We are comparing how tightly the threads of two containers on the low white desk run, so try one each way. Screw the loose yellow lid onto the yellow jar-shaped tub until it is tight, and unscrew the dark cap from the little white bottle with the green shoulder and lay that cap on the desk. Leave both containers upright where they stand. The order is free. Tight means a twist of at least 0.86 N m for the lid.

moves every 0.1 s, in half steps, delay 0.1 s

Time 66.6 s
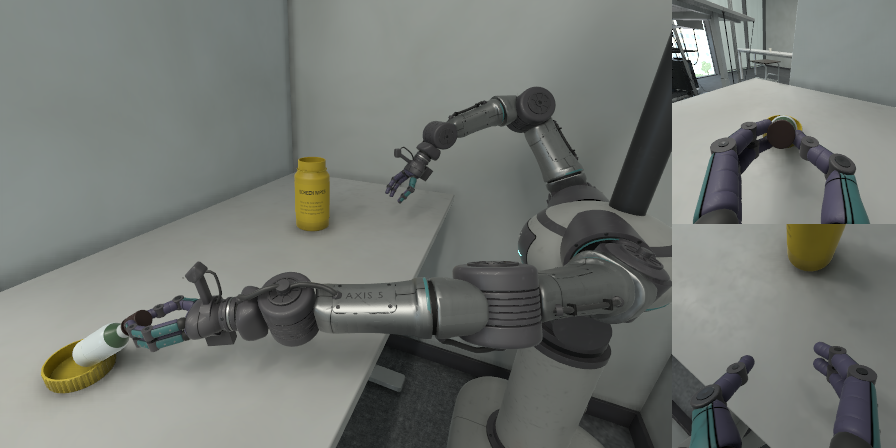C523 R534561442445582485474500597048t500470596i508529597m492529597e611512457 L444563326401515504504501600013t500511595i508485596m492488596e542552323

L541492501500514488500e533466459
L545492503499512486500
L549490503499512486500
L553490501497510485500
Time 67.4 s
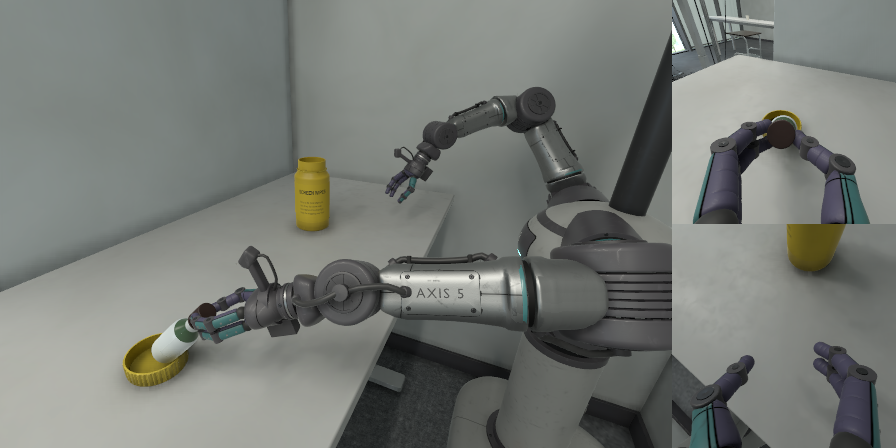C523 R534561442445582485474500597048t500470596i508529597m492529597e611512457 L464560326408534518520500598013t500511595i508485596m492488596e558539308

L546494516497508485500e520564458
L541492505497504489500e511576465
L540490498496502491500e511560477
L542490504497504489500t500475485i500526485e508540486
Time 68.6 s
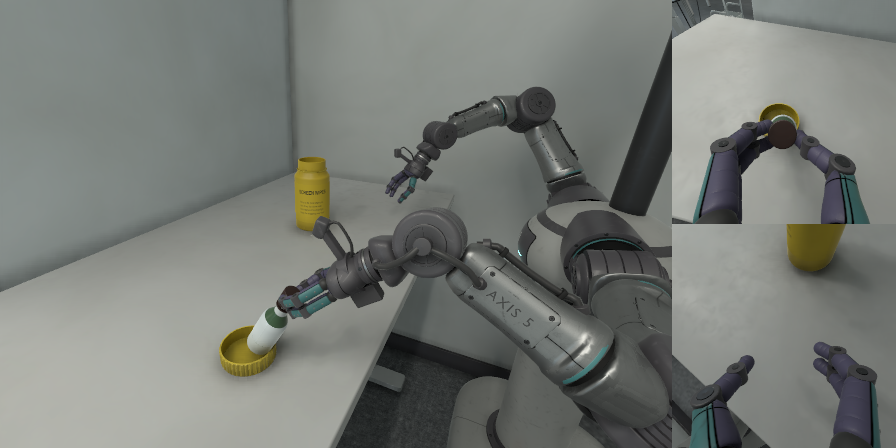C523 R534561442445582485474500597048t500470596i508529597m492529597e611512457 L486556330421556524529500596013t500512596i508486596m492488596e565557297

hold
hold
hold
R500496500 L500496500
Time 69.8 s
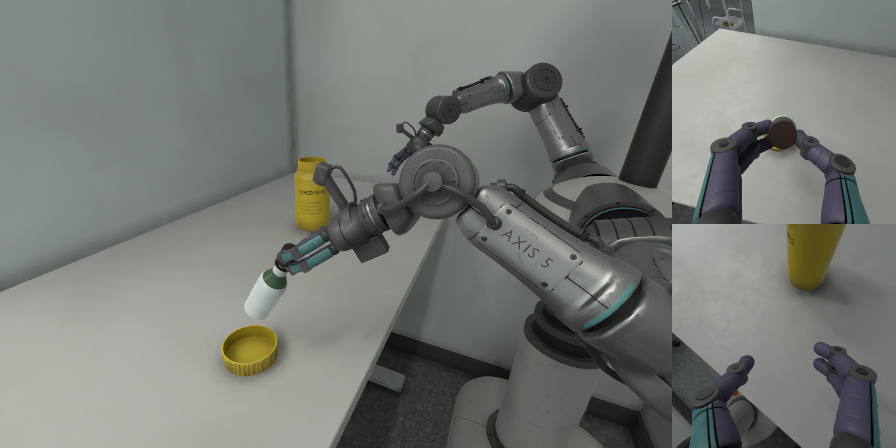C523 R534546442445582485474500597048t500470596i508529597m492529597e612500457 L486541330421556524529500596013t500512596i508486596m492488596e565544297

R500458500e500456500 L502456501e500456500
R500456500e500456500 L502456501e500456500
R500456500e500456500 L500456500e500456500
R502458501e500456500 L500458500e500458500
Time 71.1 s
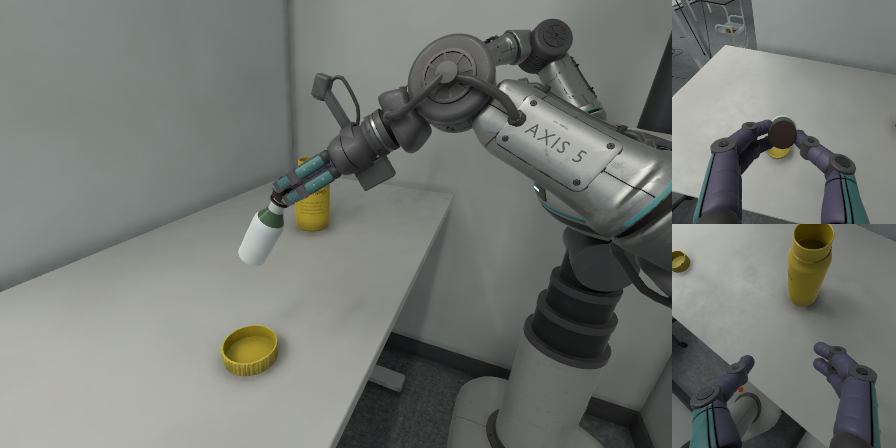C523 R534528442445582485474500597048t500470596i508529597m492529597e611479457 L486523330421556524529500596013t500512596i508486596m492488596e565524297

L530518543487514486500
L541528561482520480500
L545534570481524477500
L549538575482528476500e486476513
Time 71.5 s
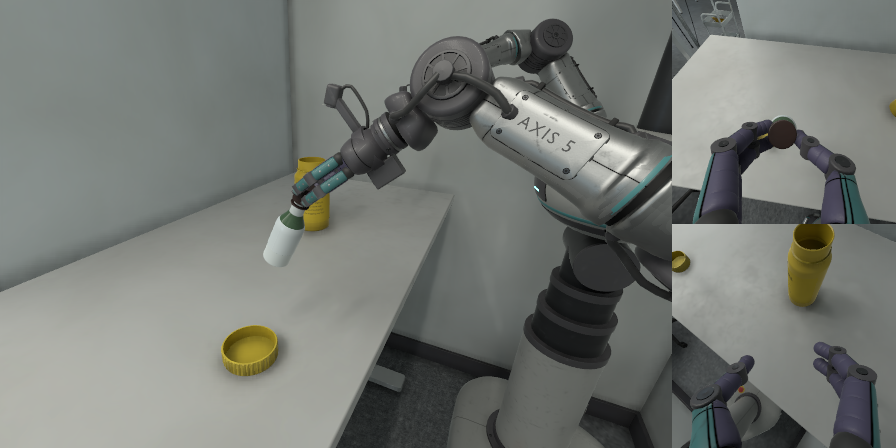C523 R534528442445582485474500597048t500470596i508529597m492529597e611479457 L492527338428564526538505593013t500512596i508486596m492488596e564522298

L551538576482528476500e481476517
L551538576484530477500
L551536576486532476500
L549538575488532477500
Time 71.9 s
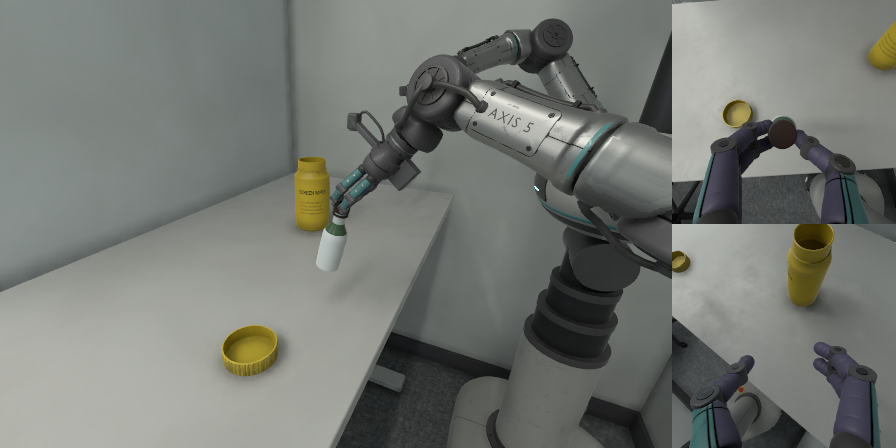C523 R534528442445582485474500597048t500470596i508529597m492529597e611479457 L503536354446579529557509582013t500512596i508486596m492488596e561517301

L546538571490530478500
L540544558492526482500
L529548542495518485500
L516550523498510492500
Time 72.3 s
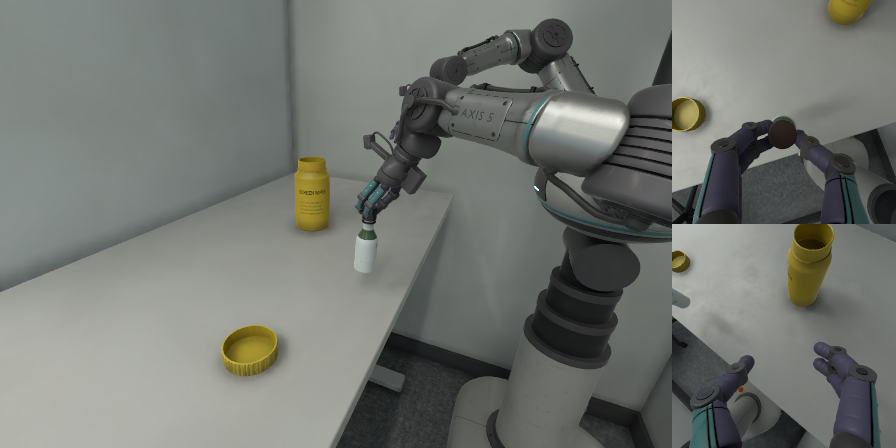C523 R534528442445582485474500597048t500470596i508529597m492529597e611479457 L513545369466589532574504567013t500512596i508486596m492488596e556510307

L505546507
L500536500
L500524500
L500512500
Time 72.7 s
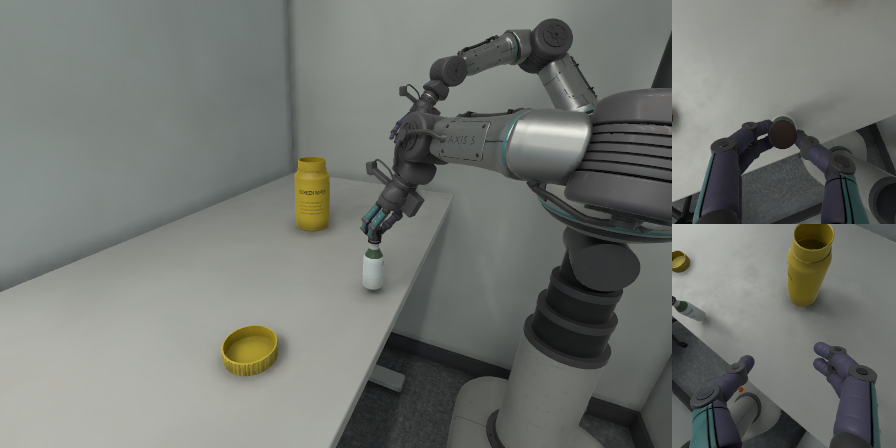C523 R534528442445582485474500597048t500470596i508529597m492529597e611479457 L515554372471590532577502564013t500512596i508486596m492488596e554511309

hold
hold
hold
L500500500
L500502500
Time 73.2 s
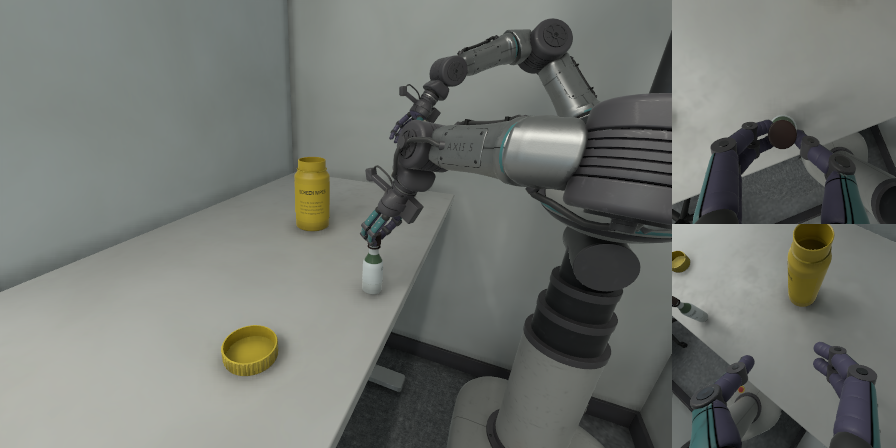C523 R534528442445582485474500597048t500470596i508529597m492529597e611479457 L515556372471590532577502564013t500512596i508486596m492488596e553511309

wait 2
L500500500
hold
Lt500479489i500519491m500519490
Lt500492497i500507498m500507497
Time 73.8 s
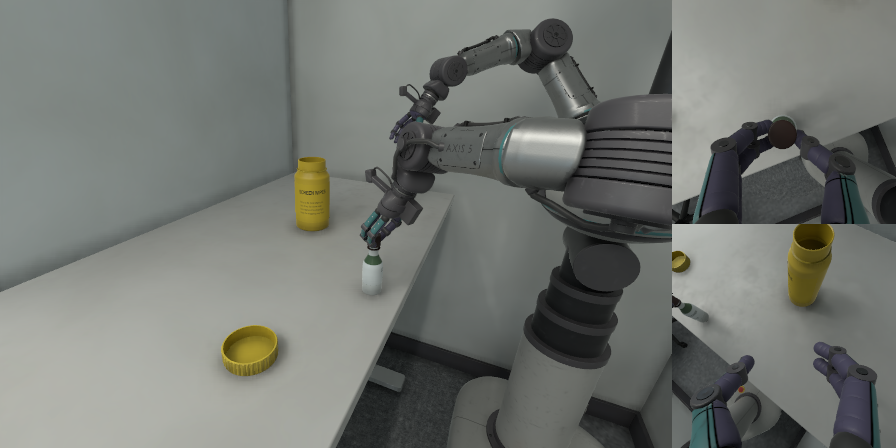C523 R534528442445582485474500597048t500470596i508529597m492529597e611479457 L515557372471590532577502564013t500512596i508486596m492488596e553511309

Lt500501500i500500501m500499500
Li500499500
Lm500499500
Lt500500499i500499500m500499500
Lt500502500i500497500m500497500
Lt500508500i500493500m500493500
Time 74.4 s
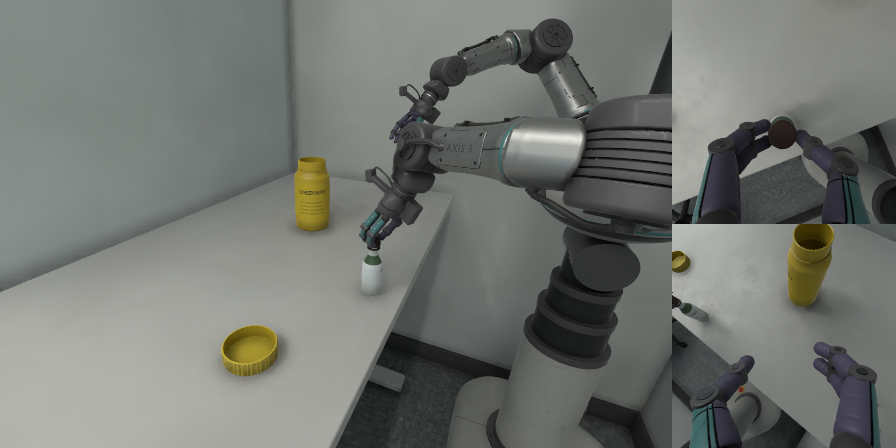C523 R534528442445582485474500597048t500470596i508529597m492529597e611479457 L515557372471590532577502564018t500514596i508484597m492486596e553511309

Lt500512500i500490500m500490500
Lt500511500i500491500m500490500
Li500495500
Lt500503500
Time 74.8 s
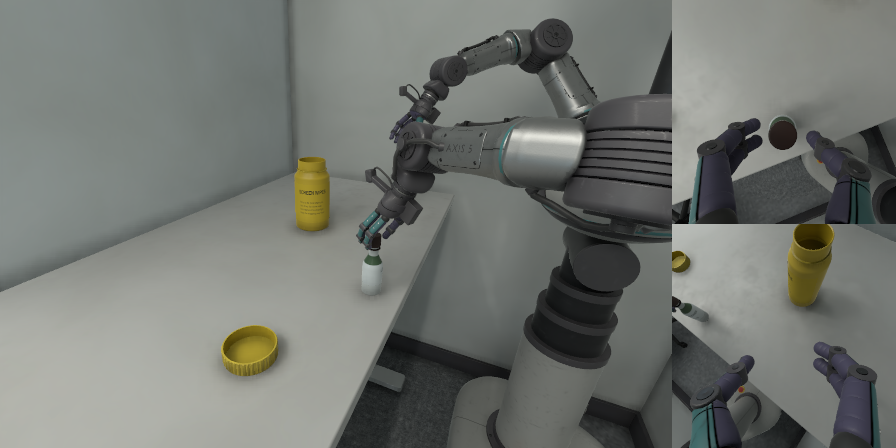C523 R534528442445582485474500597048t500470596i508529597m492529597e611479457 L515557372471590532577502564038t500525596i508475597m492476596e553511309

hold
hold
L492474490502498501500t500502500i500498500m500498500
L477454475501492503500t500505500i500495500m500495500
L453474449502484504500t500508500i500492500m500492500
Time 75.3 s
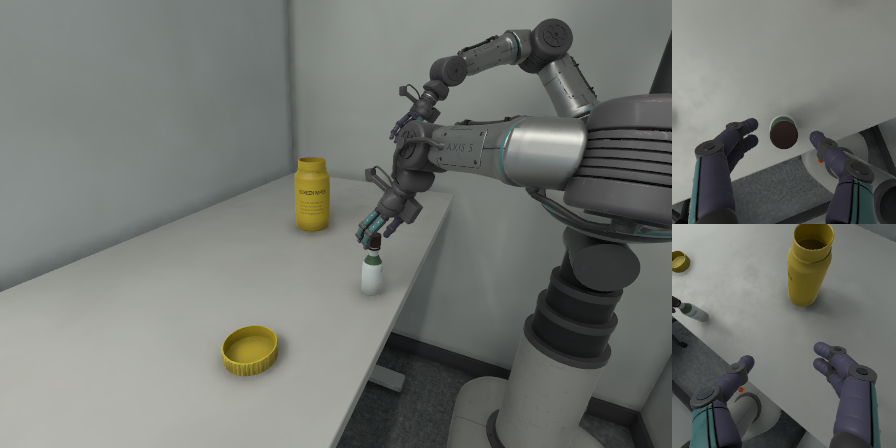C523 R534528442445582485474500597048t500470596i508529597m492529597e611479457 L514555371470590533577502564042t500527596i508474597m492474596e554511309

L430510429504478505500t500510500i500489500m500489500
L420534419505474507500t500511500i500488500m500488500
L421538417505474507500t500512500i500488500m500488500
L421540417505474507500t500511500i500488500m500488500
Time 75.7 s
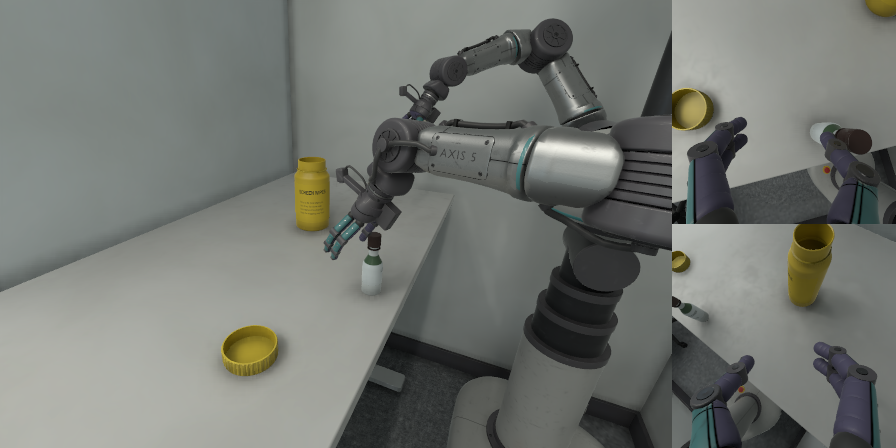C523 R534528442445582485474500597048t500470596i508529597m492529597e611479457 L501554358463588530566503575063t500538596i508463597m492463597e556515305

L422538420507476508500t500509500
L428534425508478507500
L437530433506480506500
L446526445506482506500
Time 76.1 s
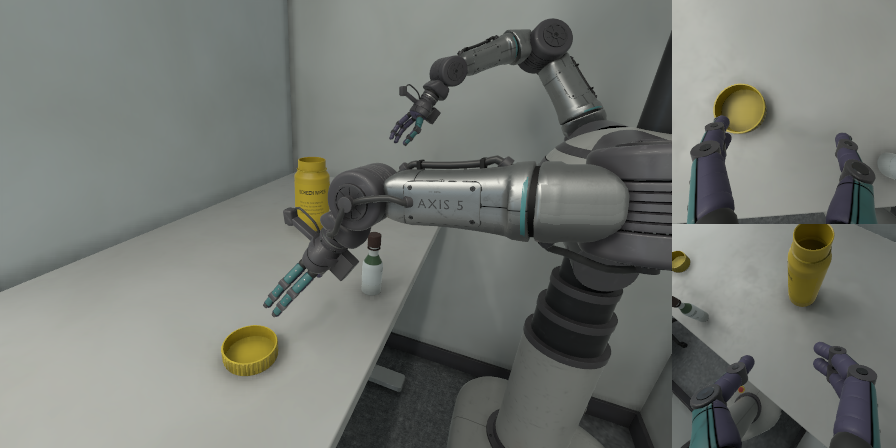C523 R534528442445582485474500597048t500470596i508529597m492529597e611479457 L484563341453584527552501585083t500550596i508451597m492451596e554518306

L458520457506486506500
L476510474502492504500
hold
hold
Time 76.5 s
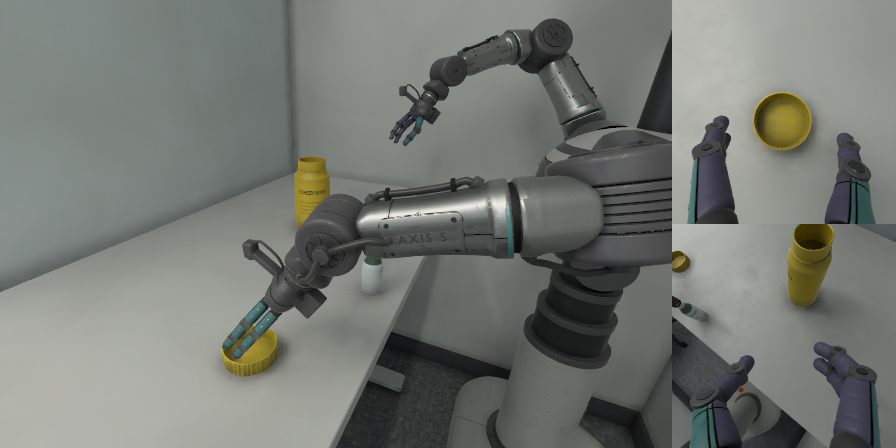C523 R534528442445582485474500597048t500470596i508529597m492529597e611479457 L475567332448582525543500590083t500550596i508451597m492451597e551520310

hold
hold
L495520504t500498500i500502500m500501500
L489540507t500495502i500504501m500504502
L486546508t500499500i500501500m500501500
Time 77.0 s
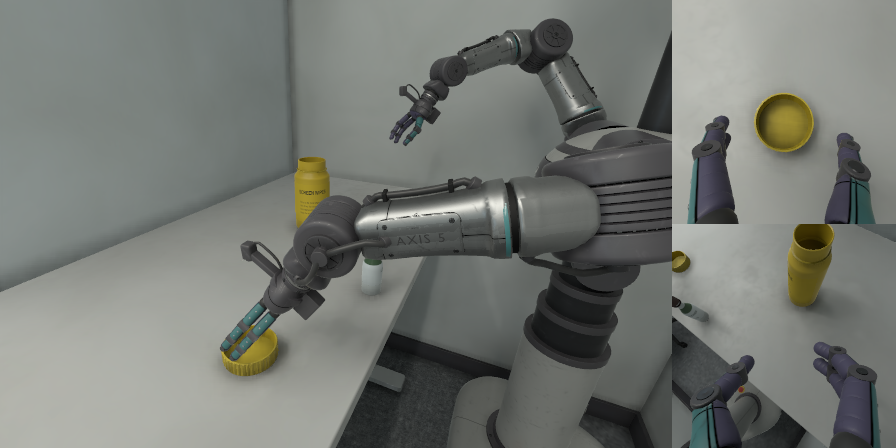C523 R534528442445582485474500597048t500470596i508529597m492529597e611479457 L475568332448582525543500590083t500550596i508451597m492451597e550520310

L486544508501500498500
L489536507
L491526504500500500500
L496514502
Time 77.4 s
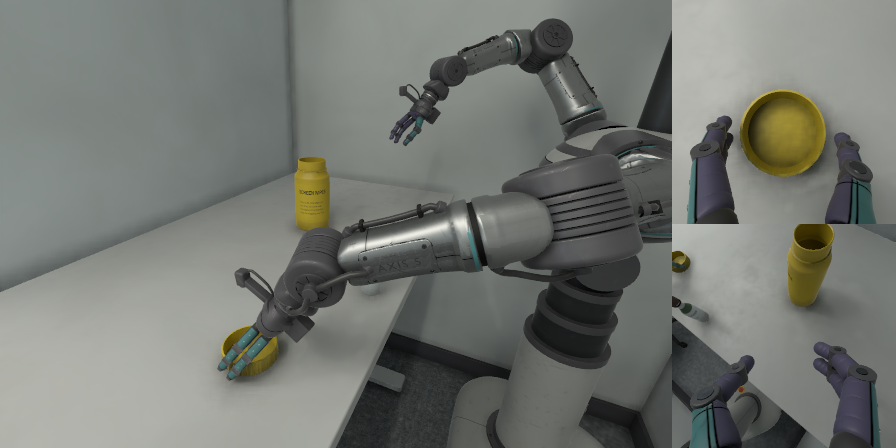C523 R534528442445582485474500597048t500470596i508529597m492529597e611479457 L472578334449582525543500590083t500548596i508453597m492453597e546524315

hold
hold
hold
L499500497t500497500i500503500m500504501
Lt500493500i500506500m500508501
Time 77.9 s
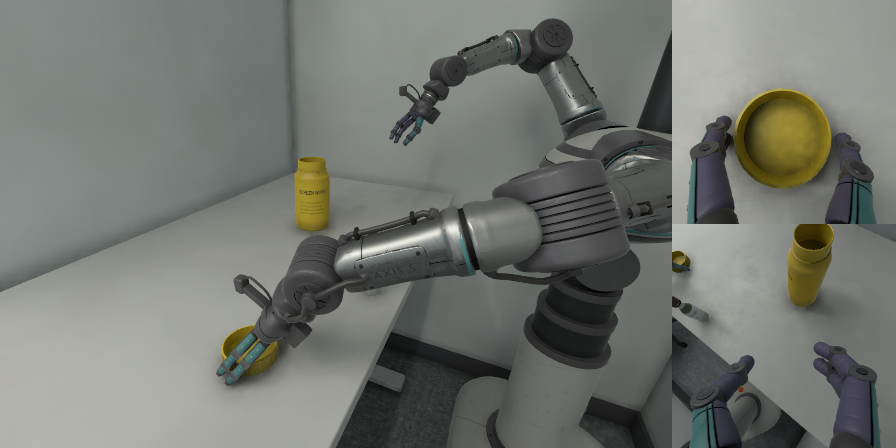C523 R534528442445582485474500597048t500470596i508529597m492529597e611479457 L471579334448582525543500590083t500549596i508453597m492452596e545525316

Lt500490499i500509499m500511500
L500500500t500489499i500510499m500512500
Lt500491500i500510500m500513501
Lt500499501i500501500m500502501
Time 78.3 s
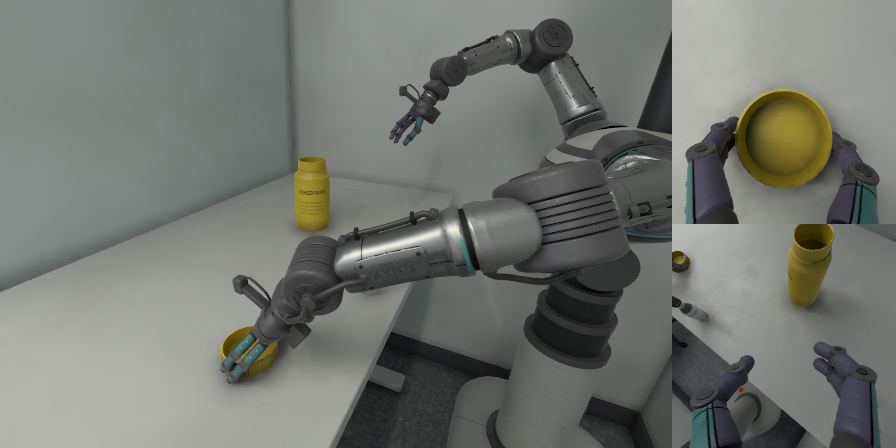C523 R534528442445582485474500597048t500470596i508529597m492529597e611479457 L471579334448582525543500590069t500540596i508461597m492458596e545525316

Lt500488502i500514501m500510502
Lt500471498i500525499m500522500
Lt500461492i500534496m500532498
Li500534496
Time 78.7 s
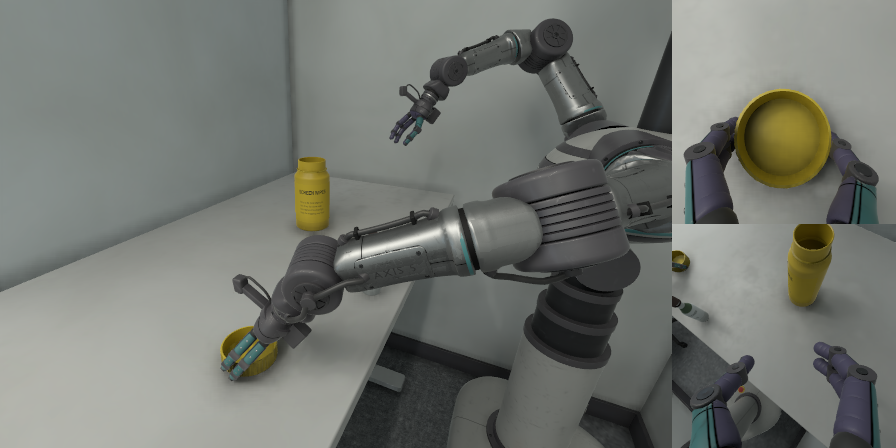C523 R534528442445582485474500597048t500470596i508529597m492529597e611479457 L471579334448582525543500590065t500538597i508461597m492461597e545525316

Lt500462489i500537493m500534495
Lt500462489
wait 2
R496502491495498504500t500498500i500502500m500502500 L501470503
R491506481491494511500t500495500i500505500m500505500 L502440504502500497500e509478489
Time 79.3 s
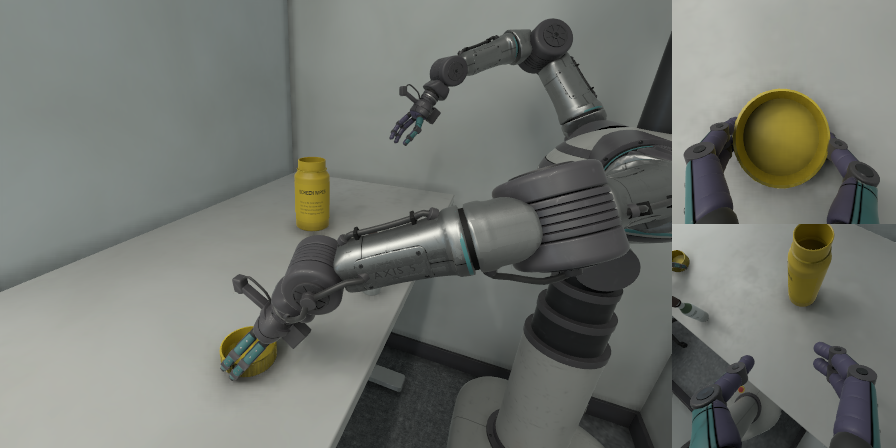C523 R534528442445582485474500597048t500470596i508529597m492529597e611479457 L471579334448582525543500590064t500536596i508461596m492461597e545525317

R487506474486492515500t500492500i500508500m500509500 L507416516510502492500
R485506470484492519500t500490500i500511500m500511500 L514412531518502485500
R482508467483492520500t500489500i500512500m500512500 L524426551530504476500
R481508466482490522500t500490501i500512500m500511500 L532448565537506468500
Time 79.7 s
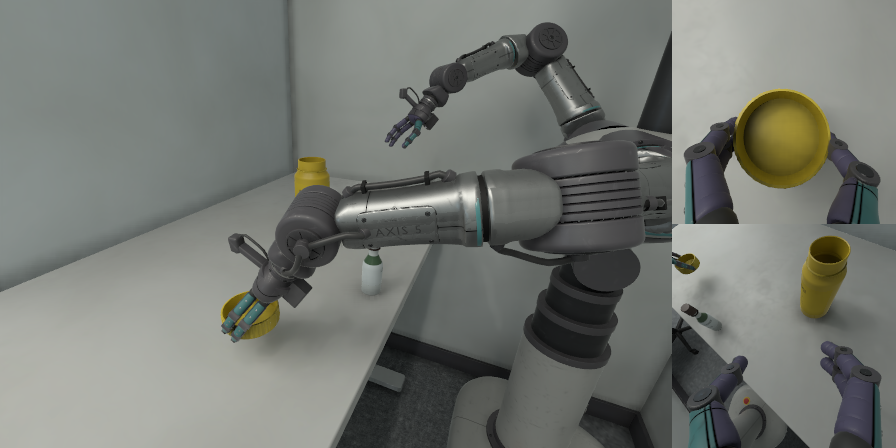C523 R532529436438574475469506595063t500462596i508537597m492537597e610481459 L473564337454583530544492590064t500536596i508461596m492461597e547519315

R480510463482490522500t500491500i500509500m500508500 L533464570541506466500
R480510463482490522500 L535470571542506464500
R482510464482490522500i500501500m500502500 L535472571540506463500
R481510466482492522500 L535474571540506463500
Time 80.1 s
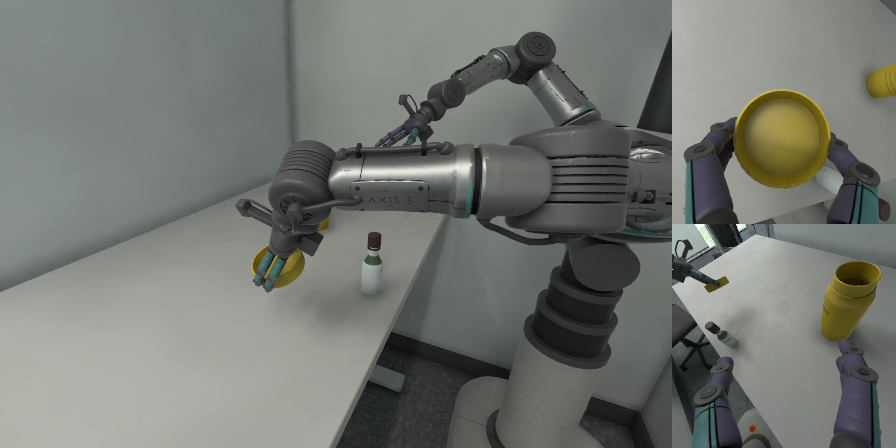C523 R527531428429560462461512591083t500451596i508550597m492549597e606485462 L480555352476580555541457580064t500536596i508461596m492461597e545517318

R479510465482492522500 L533474570540508463500
R480510463482492522500 L533476570540508463500
R481510466484492523500 L535476571540508463500
R484508468485494521500 L535474571538508462500
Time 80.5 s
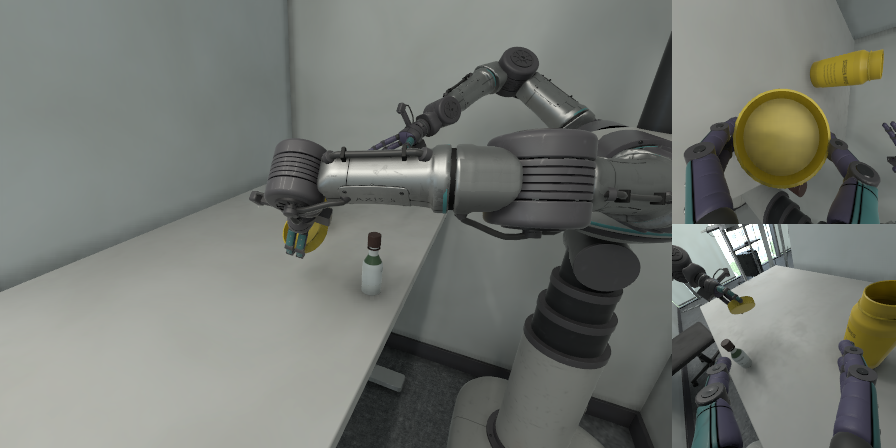C523 R523533421424542451453516587083t500450596i508549597m492550597e601493466 L487549367499564577528426561064t500536596i508461596m492461597e542519323

R485508470486494520500 L535474571538508462500e490522517
R486508473487496518500 L535474571538508462500
R486506476491496516500 L534476569537508464500
R489504480492496514500 L532476568536510466500
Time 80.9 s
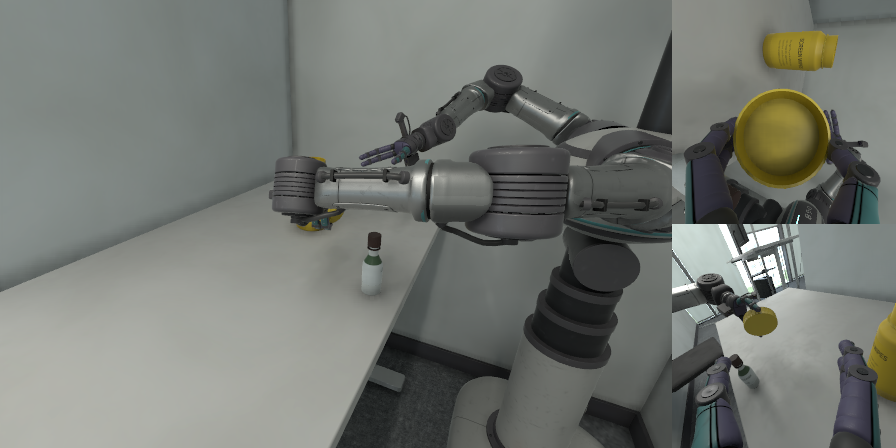C523 R519534414421525444447518583083t500450596i508549597m492550597e595502467 L495544383518537591507407536064t500536596i508461596m492461597e540523327

R491504483493498512500 L531480562533510468500
R494504487492498509500 L526482555528508472500
R496502491 L521486543522506478500
L518488533519506483500
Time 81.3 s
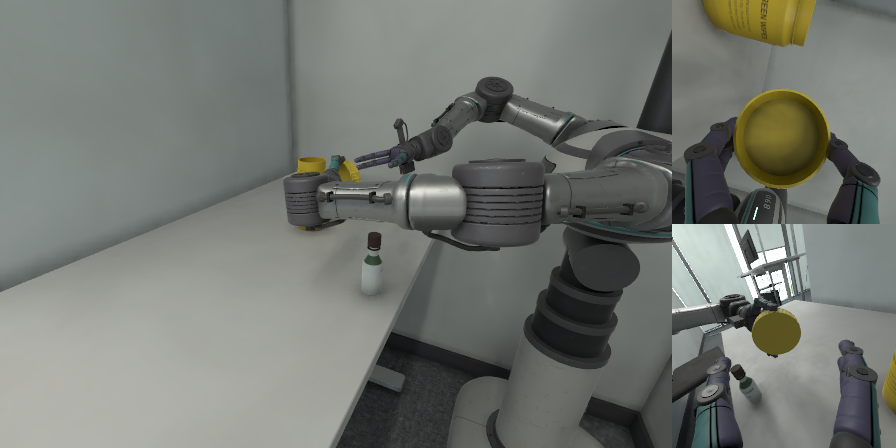C523 R517535410420515442444517581083t500450596i508549597m492550597e592508467 L502539396530509595486402513064t500536596i508461596m492461597e538527331

L509492519
L503498506
L500500500500500500500i500538493m500532495
hold
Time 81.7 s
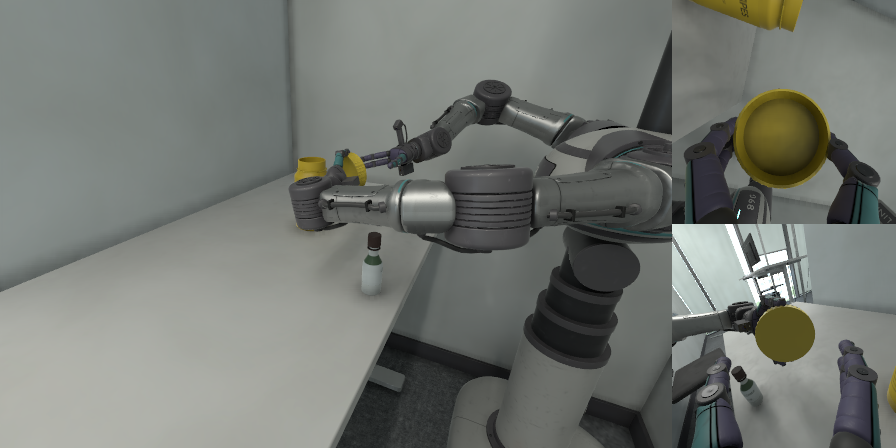C523 R517535410420514441444517581083t500450596i508549597m492550597e591509467 L504537400533498594479402506064t500536596i508461596m492461597e538528333

R498500499t500502500i500499500m500498500
R485502486t500505502i500496501m500496501
R468504475t500501500i500499500m500499500
R460506470
R462506471502500501500m500501499
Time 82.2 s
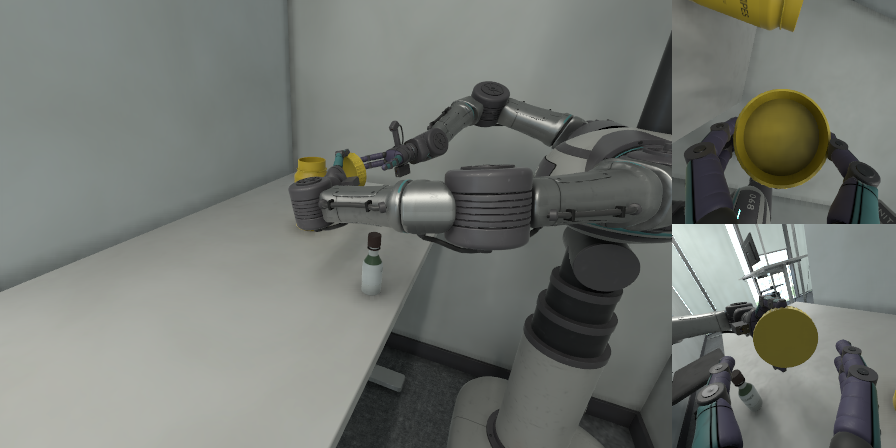C523 R513536407420514441444517581083t500453597i508547597m492547598e589510464 L504537400533498594479402506064t500536596i508461597m492462597e538528333

R468506475
R476504481
R487502490
hold
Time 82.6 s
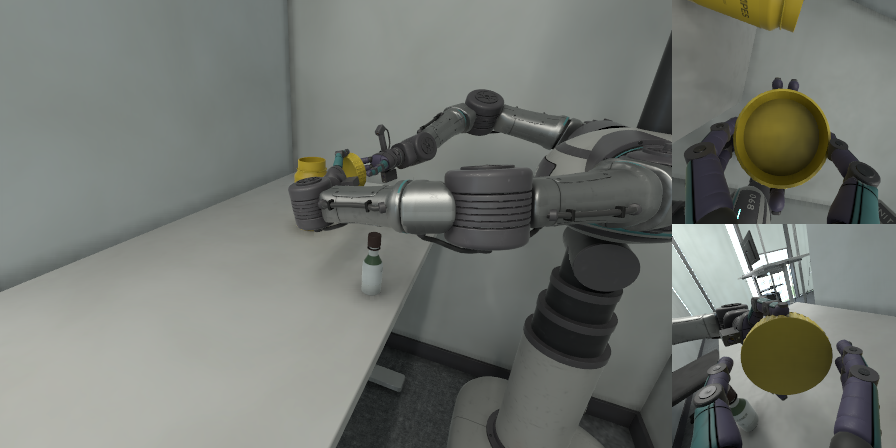C523 R506537402420514441443517581083t500452596i508547597m492548597e584514458 L504537400533498594479402506064t500536596i508461597m492462597e538528333

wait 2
Rt500503500i500497500m500496500
Rt500507500i500493500m500493500
Rt500510500i500491500m500490500
Rt500511500i500490500m500489500
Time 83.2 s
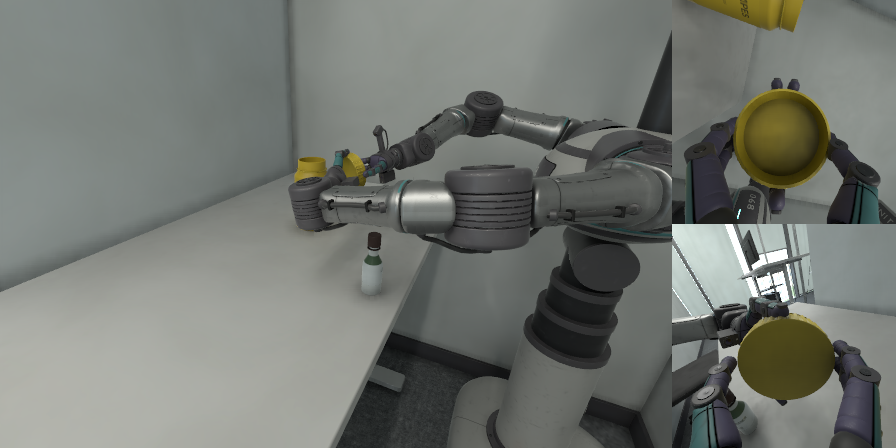C523 R506537402420514441443517581075t500456596i508543597m492543597e583515458 L504537400533498594479402506064t500536596i508461597m492462597e538528333

Rt500509500i500489500m500489500
Rt500503500i500499500m500499500
Rt500512502i500489501m500488501
Rt500528499i500477500m500476500
Rt500539492i500467496m500467496
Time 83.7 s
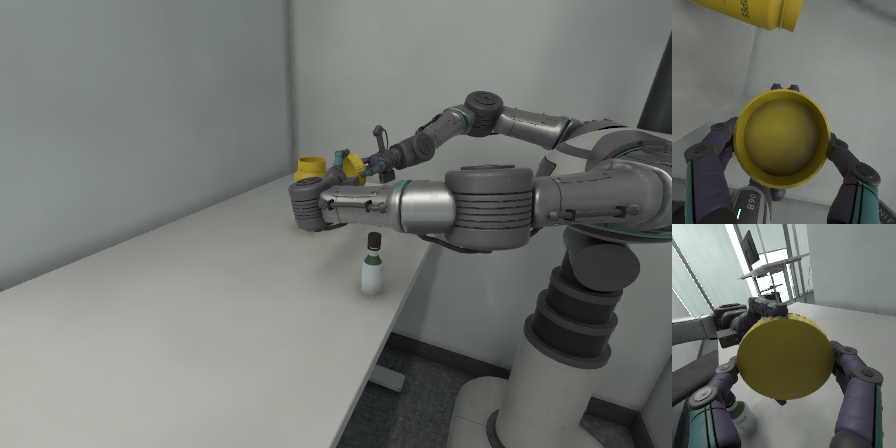C523 R506537402420514441443517581066t500462597i508539597m492538597e583515458 L504537400533498594479402506064t500537596i508462597m492462597e538528333

Rt500538492i500468496
Rt500539489i500466494m500466494
hold
hold
Rm500465494
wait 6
Lt500468494i500532497m500528497
Lt500482500i500516501m500512502
Lt500509500i500489499m500486498
Lt500531487i500473490m500472489
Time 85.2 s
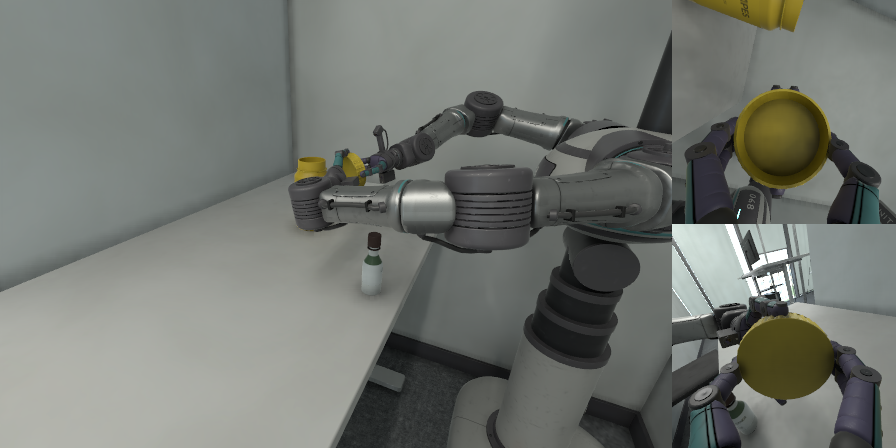C523 R506537402420514441443516581063t500463596i508538597m492538597e583515458 L504537400533498594479402506065t500538596i508461597m492461597e538528333

Lt500535482i500470485m500470485
Li500477486m500478486
hold
Li500494495m500494494
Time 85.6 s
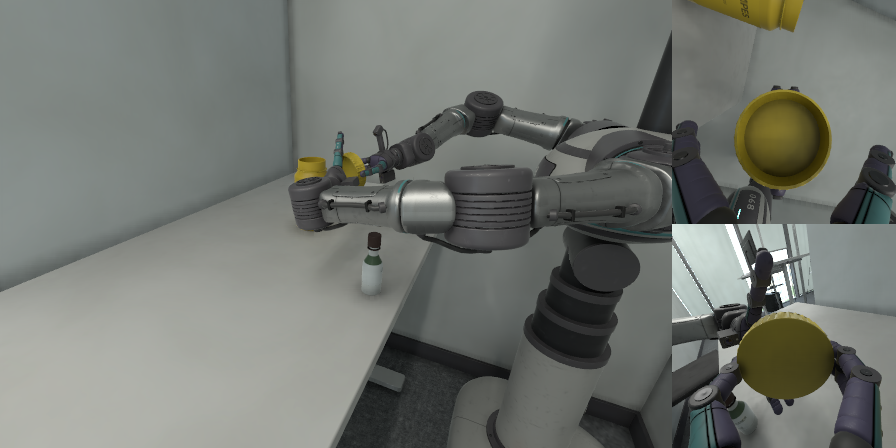C523 R506537402420514441443517581063t500463596i508538597m492537597e583515458 L504537400533498594479402506083t500571581i508432584m492431584e538528333

Li500496497
R516496512502500501500 L495498504498496508500t500497503i500505504m500504504
R544490532508500502500e530454529 L485496510494488522500t500494506i500505504m500505504
R560484549529494505500 L474492517488480537500t500496504i500507505
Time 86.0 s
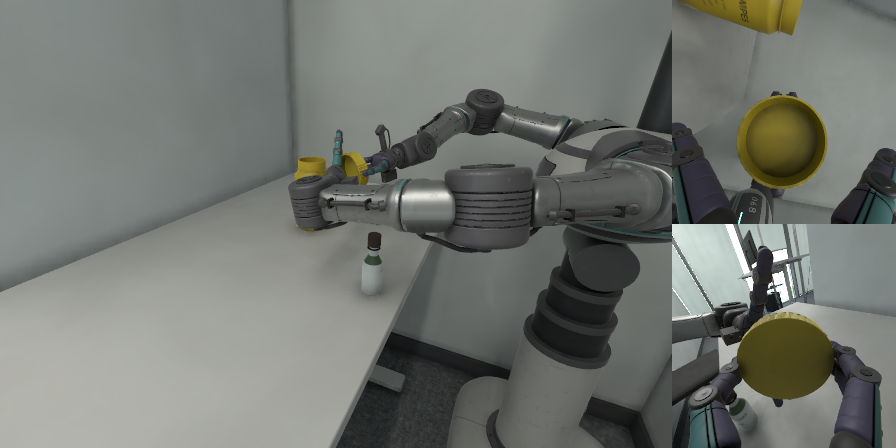C523 R508537403420515441443515581063t500463596i508538597m492537597e584514459 L503537401531501595483402506083t500571580i508431584m492429582e538528333

R560480556564486510500 L467492520486476548500t500497503i500504503m500504503
R552480554587478514500 L464492523486474552500t500498501i500502500m500504503
R543480546594470513500 L461492523485474554500i500500499m500503502
R536482542592462512500 L463492524483474553500t500499501i500489490
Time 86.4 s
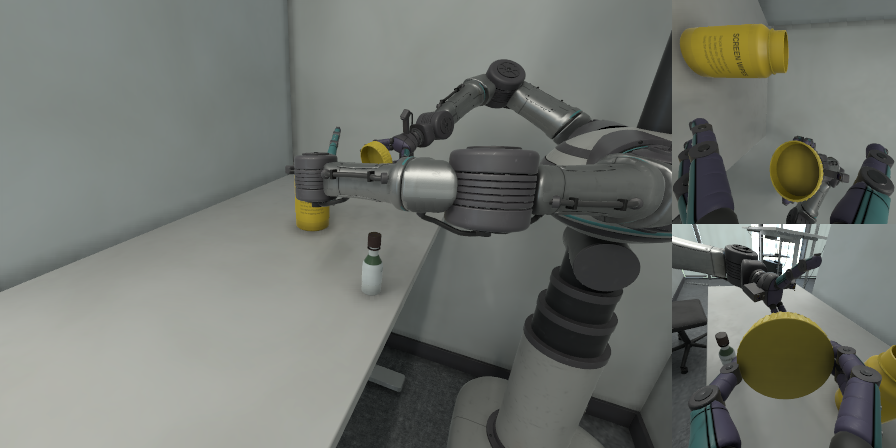C523 R520533414425536445435473571063t500463596i508538597m492537597e595498465 L496536405510517598515402516083t500567584i508439591m492435587e538524334

R533482542591456511500 L464494525483474553500t500499501m500500499
R534482545587448506500 L471500525482476554500t500492506i500495496m500506504
R535482543583442504500 L479508527482476554500t500499500i500496496m500500501
R536484542580436502500 L492520530482474554500t500499501i500501501m500499500
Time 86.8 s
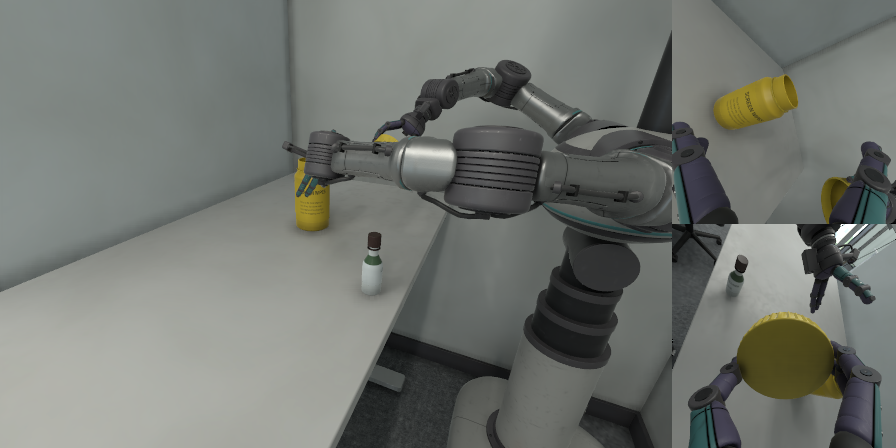C523 R527530424439565455423438515063t500463596i508538597m492537597e601498470 L488536411483528594547418533083t500563587i508431584m492439589e538519335

R534484541575432498500 L507532532482474554500i500505503
R534484541570426495500 L519544534483476553500t500496503i500501501m500503501
R534484541565420492500 L527552537485476554500t500484509i500505505m500513507
R534484541559418486500 L532556537485474554500t500500499i500499499m500499499e495484548
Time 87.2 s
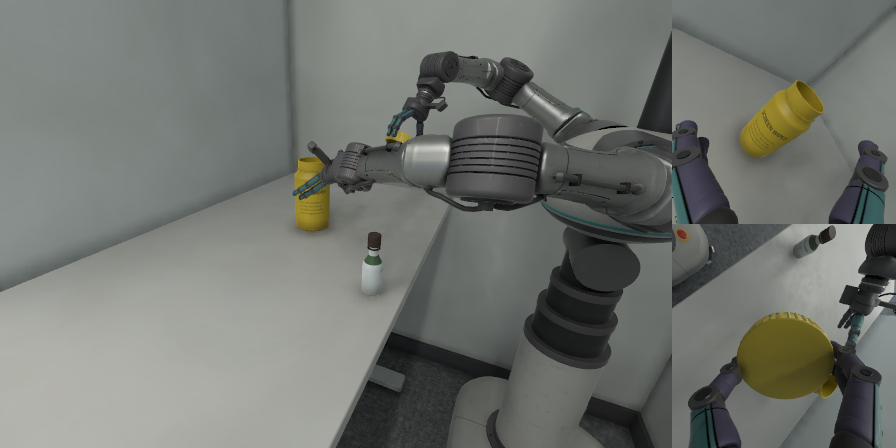C523 R535527433460587470433450445063t500463596i508538597m492537597e602496470 L490543418456528585567447552083t500562588i508433585m492439589e538517336

R534484541554416483500 L533556535482474554500t500504497i500502501e495484569
R532484540546416481500 L529552533481474552500e495500576
R530486536538422478500 L527550530484476546500i500502501m500497498
R525488529531432479500 L524542526488480540500i500502501
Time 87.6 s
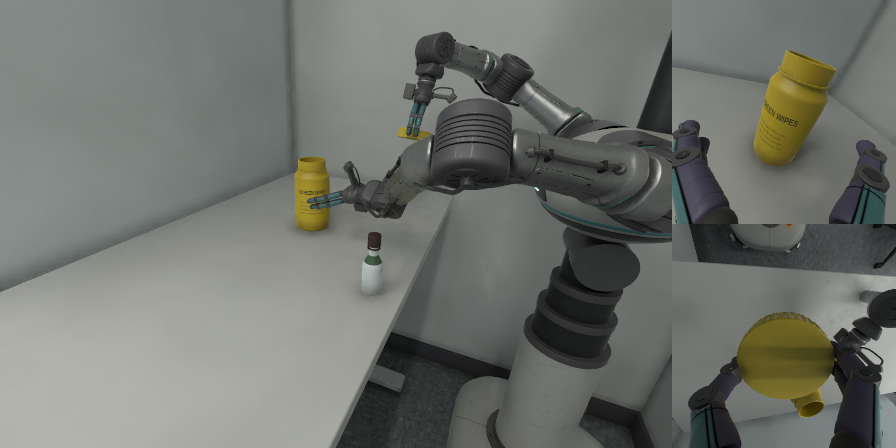C523 R542524442485598488477485404063t500463596i508538597m492537597e599495466 L496555425433516572570481569083t500563588i508435587m492437588e537516348

R521490524523444481500 L520534521490482533500i500502501
R515494518514460485500 L514522515491488523500
L505510507497494510500
hold
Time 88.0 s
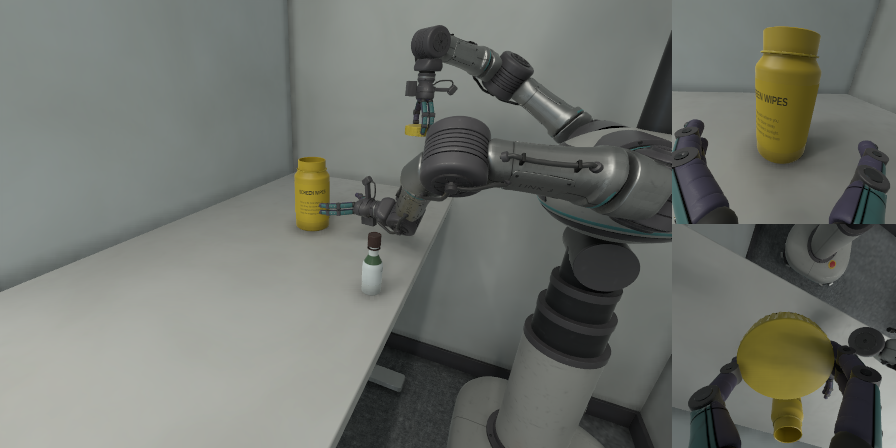C523 R546522446500600499511499401063t500463596i508538597m492537597e597494463 L500561429424506564564500577083t500563587i508437588m492437588e537521360

hold
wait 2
L489504510t500498501i500502501m500502501
L476510521t500495504i500505504m500505504
L466514531
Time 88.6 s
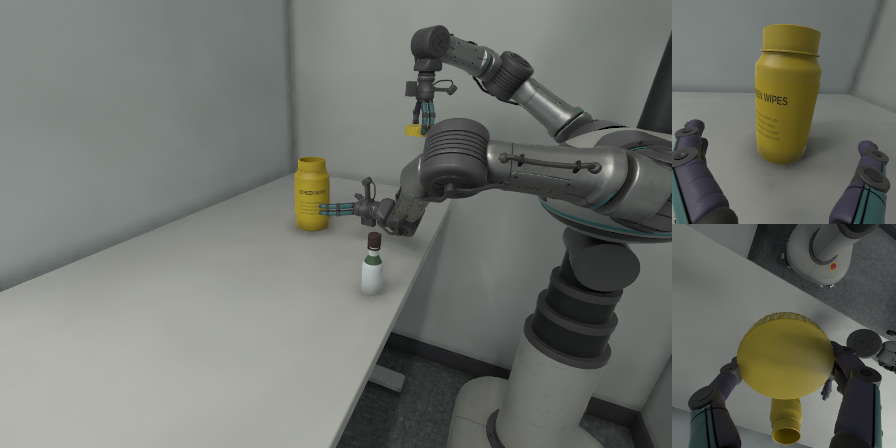C523 R546522446500600500511500401063t500463596i508538597m492537597e597494463 L499562430423505564564500577083t500563587i508437588m492437588e538523361

L461514535t500496503i500505503m500505503
L459512534t500497502i500503502
L460510532t500487506i500510505m500511505
L467506529t500499500i500500501m500500501
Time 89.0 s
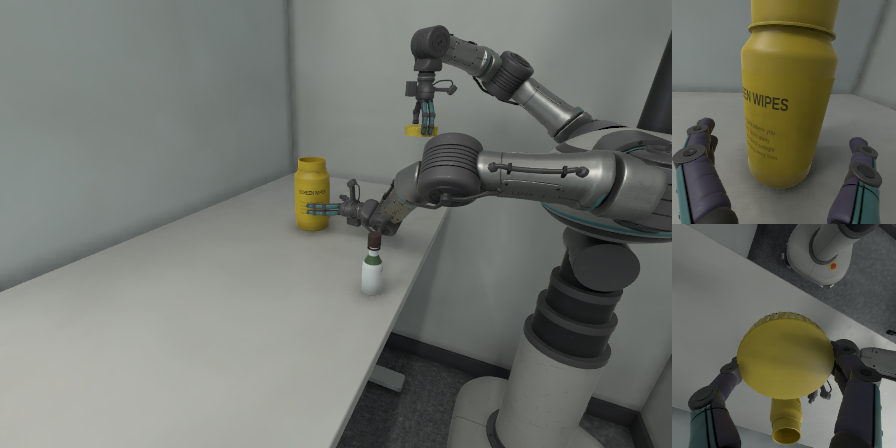C523 R546522446500600500511500401063t500463596i508538597m492537597e597494463 L491565437423505564564500577083t500558591i508443592m492443592e539528368

L471502525t500492504i500507503m500507503
L477502519t500504498i500498499m500497499
L482502515
Lt500505498
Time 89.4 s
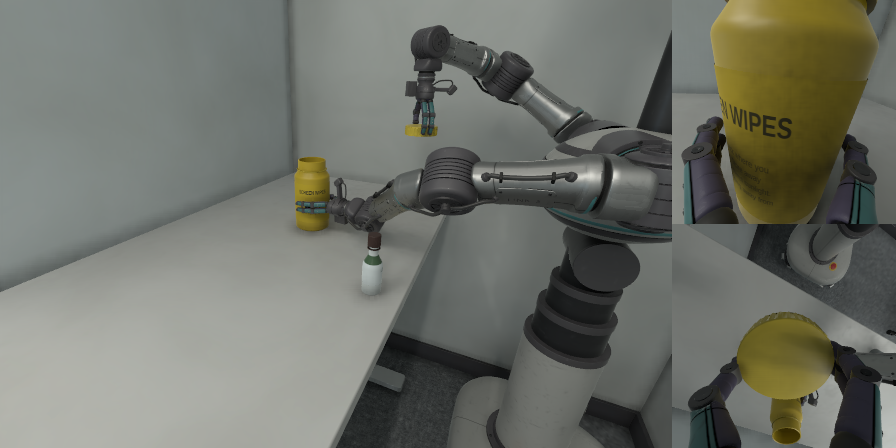C523 R546522446500600500511500401063t500463596i508538597m492537597e597494463 L485566442423505564564500577083t500552594i508448595m492448595e542534375

hold
hold
hold
L500498500499502502500t500492504i500504502m500506503
Lt500489503i500507503m500509503
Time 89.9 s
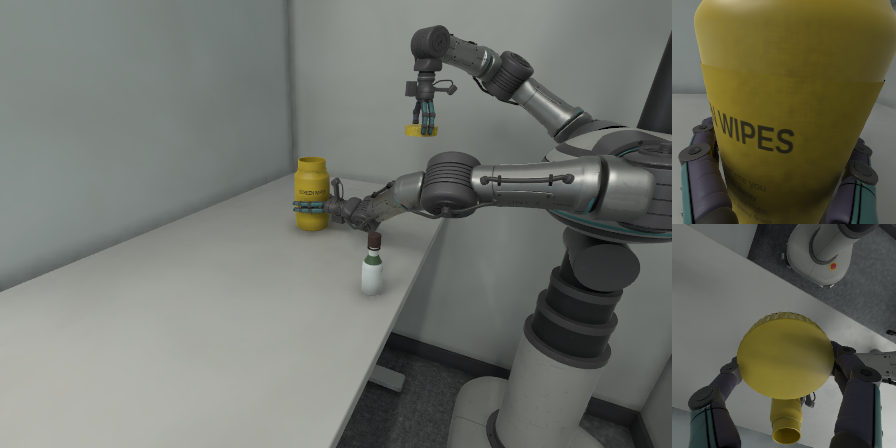C523 R546522446500600500511500401063t500463596i508538597m492537597e597494463 L483566443423505564564500577083t500557592i508445593m492444594e543536376

L498498499t500486503i500510503m500512503
Li500511502m500511501
Lt500498500i500507501m500502500
Lt500502501i500505502m500505502
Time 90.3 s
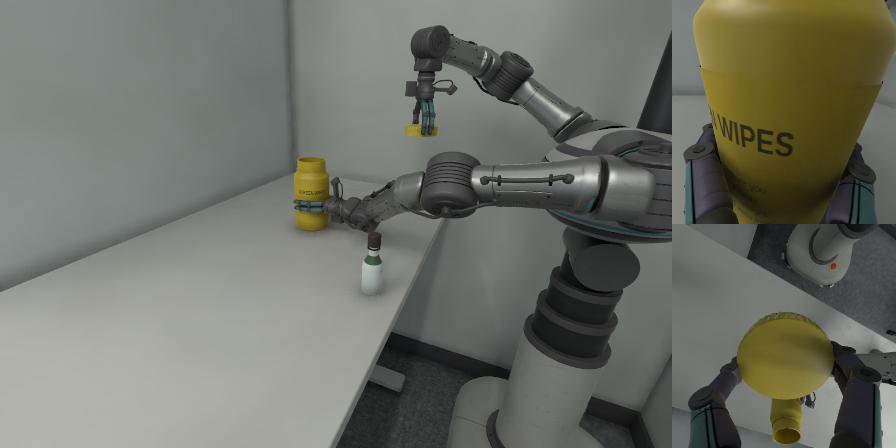C523 R546522446500600500511500401063t500463596i508538597m492537597e597494463 L483566443424505565565501576078t500545595i508455596m492455596e543536376

Lt500484504i500515503m500517503
Lt500466503i500527503m500530502
Lt500460500i500530501m500531500
Lt500458499i500533499m500534498
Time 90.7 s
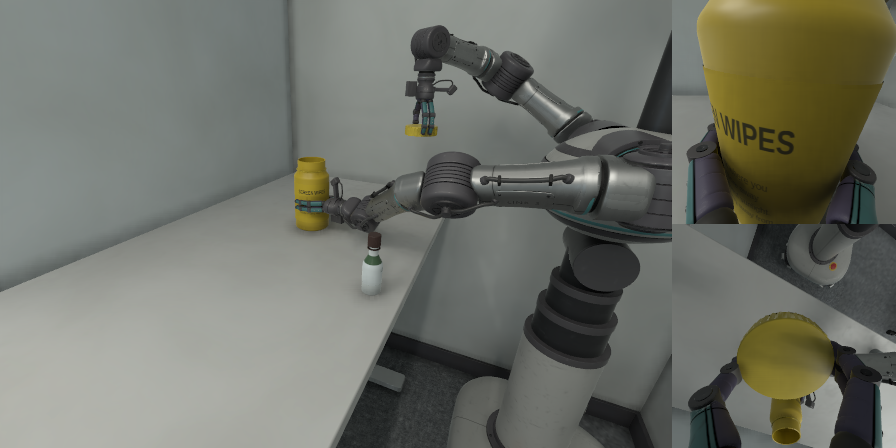C523 R546522446500600500511500401063t500463596i508538597m492537597e597494463 L483566443424505565565501576076t500544597i508457597m492457597e543536376

Lt500458498i500534498m500536497
hold
R500498500500494500500 L504496500
R493500500500470500500 L521480500
R485502503500442500500 L542464504
R477502503500418500500 L572470507
